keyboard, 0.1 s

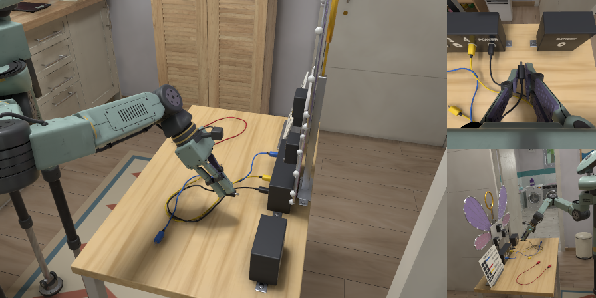R 6 573 705, 57 80 -17, -28 0 -96, 13. Base. Camera 675, 0 55 83, 100 -1 0

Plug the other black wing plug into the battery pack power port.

> a1 f3 s22 x13
